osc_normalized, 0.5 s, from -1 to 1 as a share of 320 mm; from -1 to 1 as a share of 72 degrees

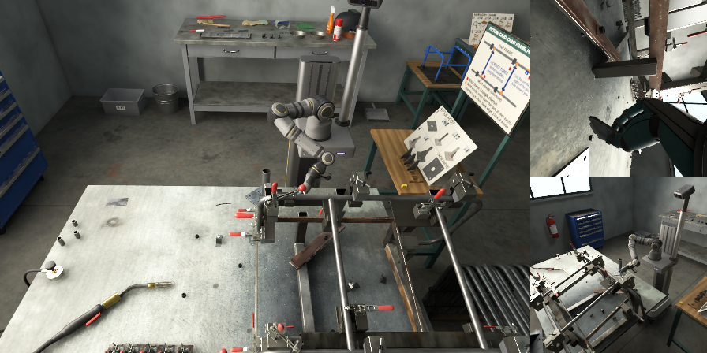R 440 -136 127, -13 -59 -79, 95 -30 7, 0, tips 13 32 105, 18 45 103, 4 44 102. Base. Camera 1550 -329 1198, -76 3 -66, 1 100 3

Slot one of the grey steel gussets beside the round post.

[-0.141, -0.243, -0.101, 0.116, 0.032, -0.291, 1.00, 0.000, 0.000, 0.000, 0.000, 0.000, 0.000, 0.000, 0.000, 0.000, 0.000, 0.000, 0.000]
